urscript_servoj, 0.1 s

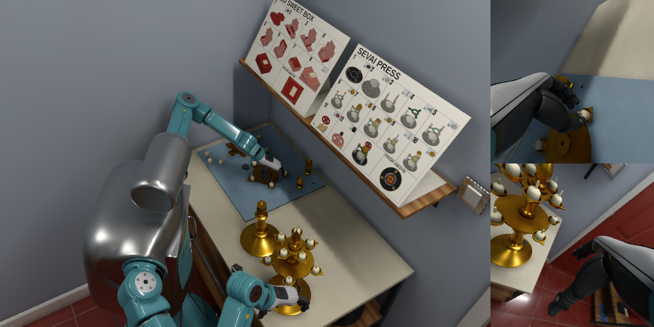R joints 73 55 -33 130 71 -100 41, 454 -233 272, 0 0 -100, 95 30 0, 96, tips 15 -12 123, 21 106 124, 4 106 125. L joints 87 96 -102 118 52 -35 43, 434 450 56, 2 0 -100, -100 -1 -2, 26, tips 16 -26 125, 24 -67 125, 7 -67 126. Torso joints 248. Base. Camera 388 -745 1347, -4 71 -71, 100 5 -1
servoj([1.2654, 0.9618, -0.5705, 2.2760, 1.2394, -1.7476, 0.7209]) # right
rq_move(0) # right
set_thumb([0.015, -0.012, 0.123]) # right
set_index([0.021, 0.106, 0.124]) # right
set_middle([0.004, 0.106, 0.125]) # right
servoj([1.5157, 1.6677, -1.7731, 2.0584, 0.9000, -0.6137, 0.7534]) # left
rq_move(185) # left
set_thumb([0.016, -0.026, 0.125]) # left
set_index([0.024, -0.067, 0.125]) # left
set_middle([0.007, -0.067, 0.126]) # left
set_torso([0.248])
set_base([0.000, 0.000, 0.0000])

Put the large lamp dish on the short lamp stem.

servoj([1.5230, 1.6796, -1.7496, 2.0689, 0.9383, -0.6362, 0.7213]) # left
rq_move(177) # left
set_thumb([0.015, -0.024, 0.125]) # left
set_index([0.024, -0.069, 0.125]) # left
set_middle([0.007, -0.069, 0.126]) # left
set_base([0.000, 0.000, 0.0001])
